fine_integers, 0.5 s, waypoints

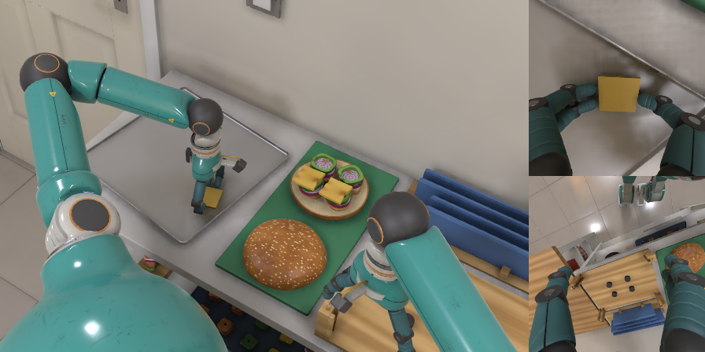R 323 -184 283, 0 0 -100, 0 100 0, 126, tips 0 -75 146, 12 74 147, -12 74 147. L 411 342 8, 0 0 -100, -82 -58 0, 53, tips 0 36 133, 12 -34 134, -12 -34 134. Base. Camera -149 -472 1168, 44 50 -74, 78 -63 4
32281,-18387,28281,-13,-31415,-19,12610,0,-7488,14559,1152,7362,14674,-1152,7362,14674,41112,34237,805,-27903,14401,-32,5286,0,3561,13315,1152,-3435,13434,-1151,-3436,13435,0,0,0

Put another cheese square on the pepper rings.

32304,-18382,28263,-14,-31410,-18,12610,0,-7487,14560,1151,7360,14675,-1152,7360,14675,41076,34212,-188,-27920,14414,-30,4329,0,3144,13118,1152,-3091,13247,-1151,-3095,13243,-5,-2,-1
